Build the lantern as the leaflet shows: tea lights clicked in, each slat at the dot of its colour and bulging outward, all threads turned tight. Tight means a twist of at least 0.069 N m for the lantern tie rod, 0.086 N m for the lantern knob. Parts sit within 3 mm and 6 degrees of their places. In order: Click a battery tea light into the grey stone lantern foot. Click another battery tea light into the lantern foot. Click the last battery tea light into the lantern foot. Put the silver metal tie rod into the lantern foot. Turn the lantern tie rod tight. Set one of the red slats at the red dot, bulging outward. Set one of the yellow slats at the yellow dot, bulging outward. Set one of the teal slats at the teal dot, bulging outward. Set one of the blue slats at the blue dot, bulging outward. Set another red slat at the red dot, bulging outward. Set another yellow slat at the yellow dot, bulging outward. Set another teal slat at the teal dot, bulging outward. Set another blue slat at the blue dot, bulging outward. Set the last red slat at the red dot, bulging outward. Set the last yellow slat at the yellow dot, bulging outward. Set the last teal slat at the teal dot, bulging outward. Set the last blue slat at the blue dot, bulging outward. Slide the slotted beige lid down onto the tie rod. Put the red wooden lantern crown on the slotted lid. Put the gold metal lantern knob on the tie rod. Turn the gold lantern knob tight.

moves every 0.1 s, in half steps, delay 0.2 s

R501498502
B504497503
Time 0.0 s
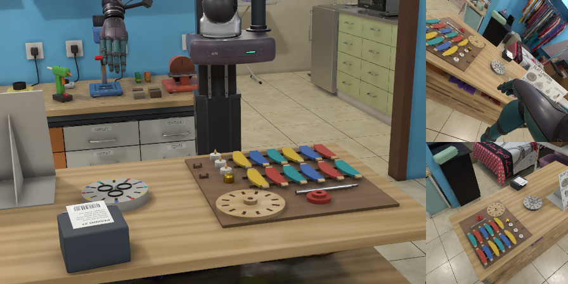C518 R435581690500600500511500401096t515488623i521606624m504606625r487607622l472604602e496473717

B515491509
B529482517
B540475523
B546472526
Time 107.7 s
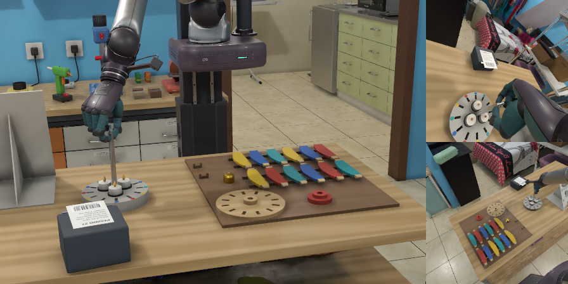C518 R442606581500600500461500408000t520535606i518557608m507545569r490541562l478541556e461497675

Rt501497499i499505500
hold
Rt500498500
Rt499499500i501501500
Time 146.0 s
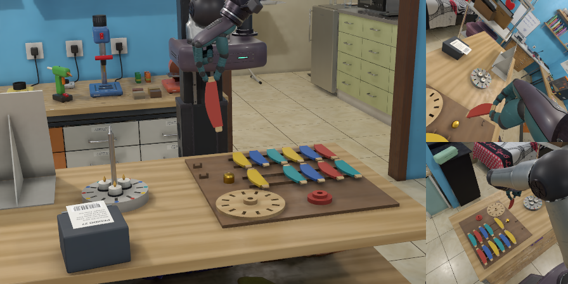C518 R498573603499600504402500479005t515532624i516559626m506545564r490542558l478542553e515477686

R341454447509502504500
R341454447511502502500e427540449
R342456448510500501500e423550445
R342456448510500501500e419560442
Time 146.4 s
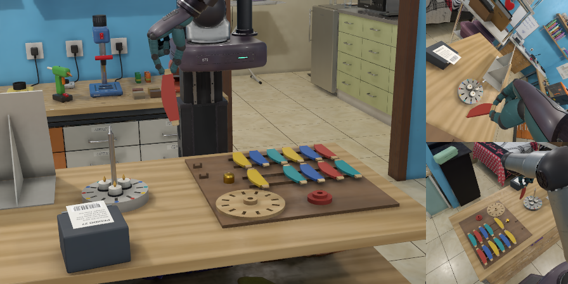C518 R470565592498599511402500479005t515532624i516559626m506545564r490542558l478542553e504482677

R342462448509500504500e418576438
R348486450509500504500
R360522454509502504500
R393576466
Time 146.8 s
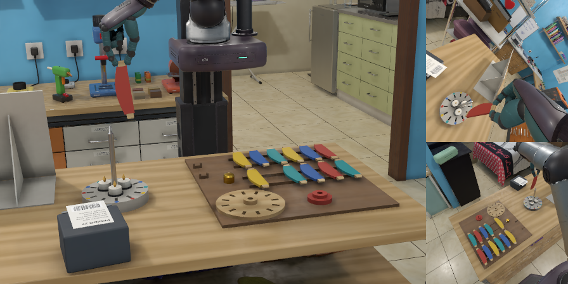C518 R445558583497599517402500479005t515532624i516559626m506545564r490542558l478542553e491493667

R431620480506500501500
R467650493
R487660499
R498648501498500501500
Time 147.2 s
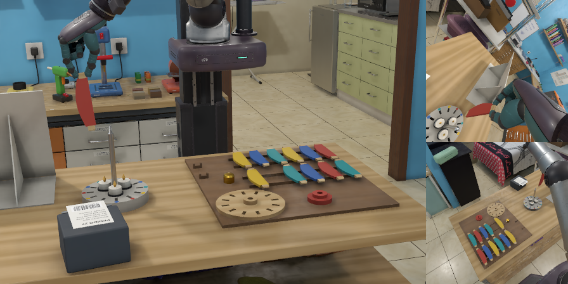C518 R428570578496598522402501480005t515532624i516559626m506545564r490542558l478542553e483509659

R501626502
R502582503
R502542503
hold
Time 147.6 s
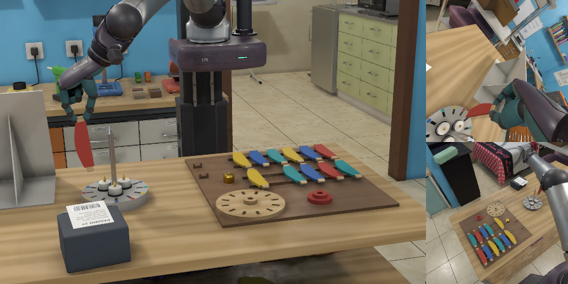C518 R427593577496598522402500480005t515532624i516559626m506545564r490542558l478542553e483517655

hold
hold
hold
hold
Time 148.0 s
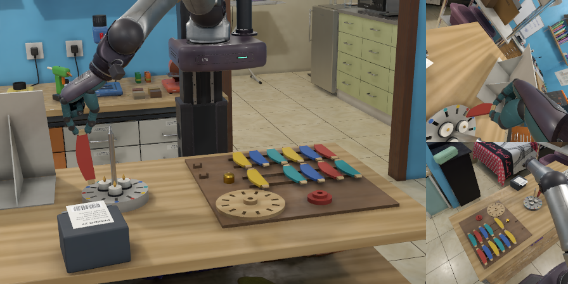C518 R427597577496598521402500480005t515532624i516559626m506545564r490542558l478542553e483518655

hold
R502498503
hold
hold
R502498503
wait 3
R507512503500500512500
R512524504501500521500
R515526505501498521500
R509516504
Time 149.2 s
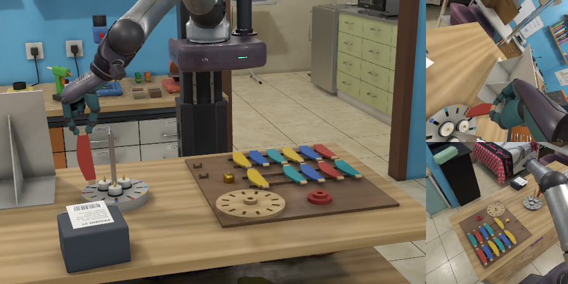C518 R427597577495598521402499480005t515532624i516559626m506545564r490542558l478542553e483517655

R502504503499500506500
hold
hold
Rt502507498r500501499
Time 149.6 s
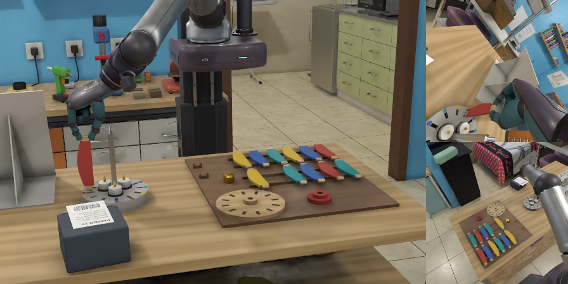C518 R429600578486597521403491479005t515532624i516559626m506545564r490542558l478542553e488519654

R502500503
R501502502
R499504503499500498500
R499506503
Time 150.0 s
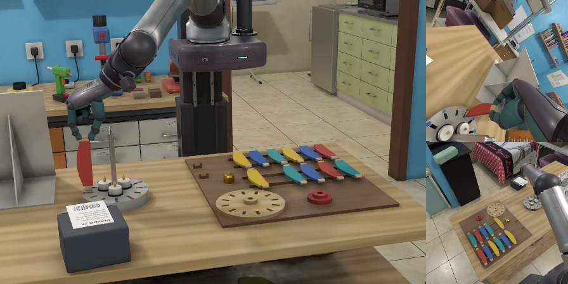C518 R429601578486597521403490480005t516532624i516559626m506545564r490542557l478542552e488519654

R499508503
R502510503
R501512502
R501498502
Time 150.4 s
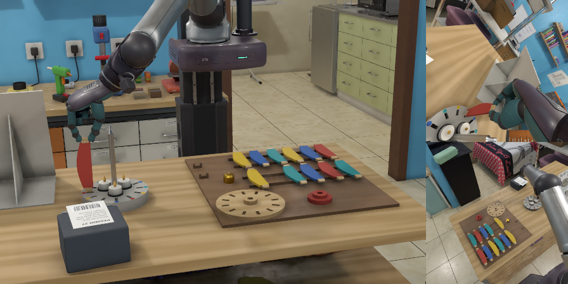C518 R428602578487597521402491480005t516532624i516559626m506545564r490542557l478542552e488520654

hold
Rt500507499
hold
hold
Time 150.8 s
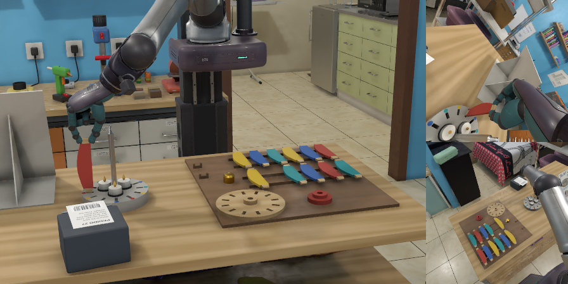C518 R429602578487597521402491480005t516532624i516559626m506545564r490542557l478542552e488520653

hold
hold
R500496504
R500494504
R500490504
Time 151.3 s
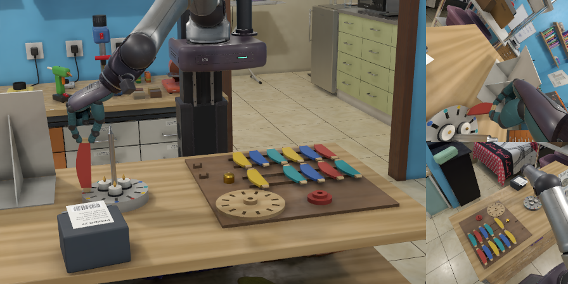C518 R429602578487597521402491480005t516532625i516559626m506545564r490542557l478542552e488520654

R501490502
hold
hold
hold
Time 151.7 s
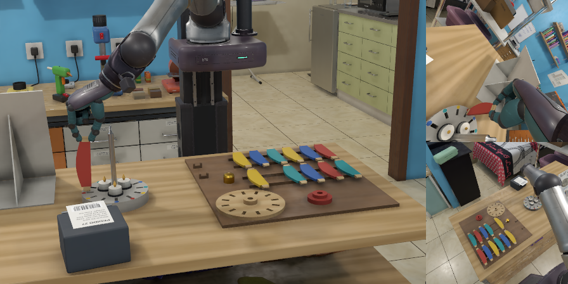C518 R429601578487597521402491480005t516532625i516559626m506545564r490542557l478542552e488519654

hold
R499498503503500493500
R498496501505500490500
hold
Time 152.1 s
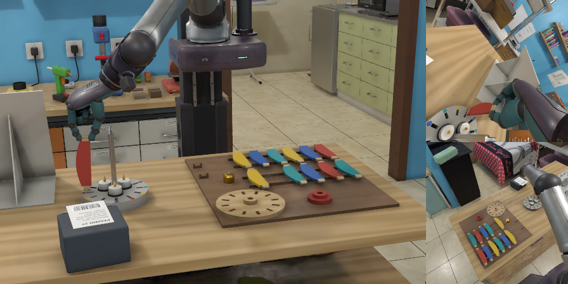C518 R429601578487597521402491480005t516532625i516559626m506545564r490542557l478542552e488519654

R498496501502500492500t499508498
hold
R501498502499500498500
hold
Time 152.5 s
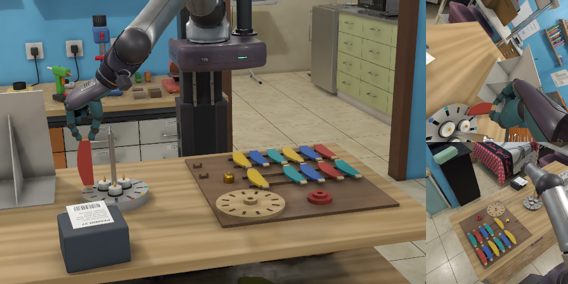C518 R428601578492597523402497480005t515532625i516559626m506545564r490542557l478542552e485520654

hold
R502500503498504501500
R502500503497508502500
hold
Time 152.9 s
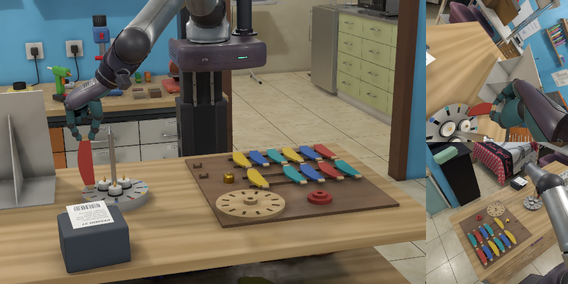C518 R429601577492597523402497480005t515532625i516559626m506545564r490542557l478542552e485520654

Rt502507498
hold
hold
R499500503
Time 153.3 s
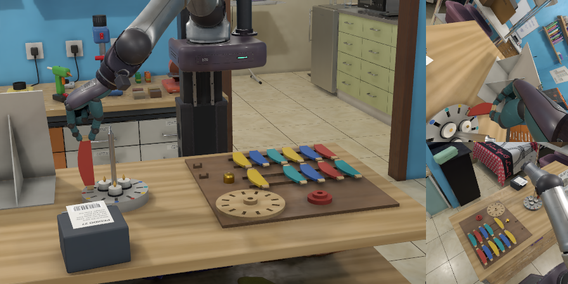C518 R429601577492597522402496483005t515532625i516559626m506545564r490542557l478542552e486521654

R499502503
R499504503
R499506503498502501500
R499508503
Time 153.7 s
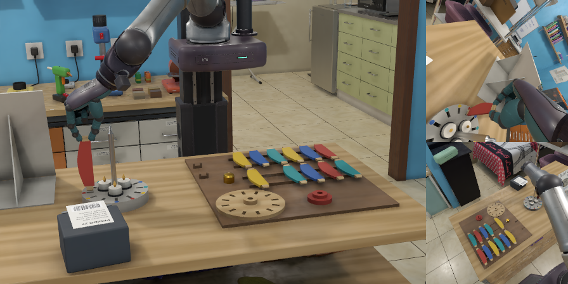C518 R429601577492597522402496483005t516532625i516559626m506545564r490542557l478542552e485521653

R499510503
R500512504
R501498502
hold
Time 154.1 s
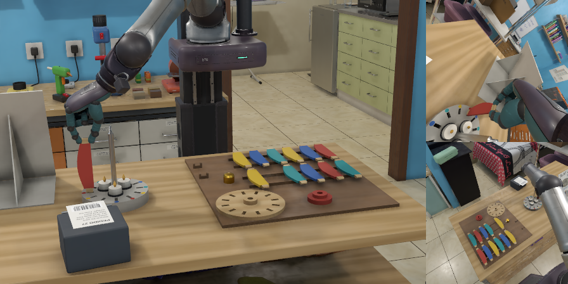C518 R428602577491597521401495484005t516532624i516559626m506545564r490542557l478542552e486522653

hold
hold
R500498504
hold
hold
